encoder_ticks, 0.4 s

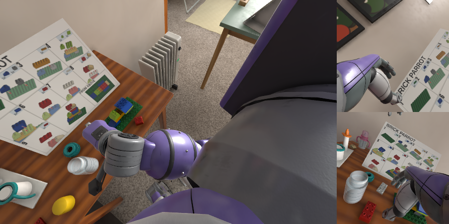R joints 19 5 -55 131 -26 -83 38, 329 77 104, 17 17 -97, 96 20 20, 69, tips 15 5 124, 24 89 125, 6 89 125, -10 40 66. L joints 52 66 -22 127 30 -57 36, 552 278 314, 55 9 -83, -82 23 -52, 50, tips 15 -14 124, 24 -79 125, 7 -79 125, -10 -40 66. Torso joints 456. Base. Head -40 66. Camera 121 -38 538, 31 -26 -91, -64 -77 0
2267,2104,1426,3544,1748,1109,2480,69,15,5,124,24,89,125,6,89,125,-10,40,66,2639,2795,1800,3490,2391,1402,2453,50,15,-14,124,24,-79,125,7,-79,125,-10,-40,66,456,0,0,2048,1594,2799

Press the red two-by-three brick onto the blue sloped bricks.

2355,2039,1355,3418,1781,967,2498,69,15,5,124,24,90,125,6,88,125,-10,40,66,2643,2775,1825,3481,2343,1339,2522,50,15,-14,124,24,-79,125,7,-79,125,-10,-40,65,455,0,0,2048,1595,2799
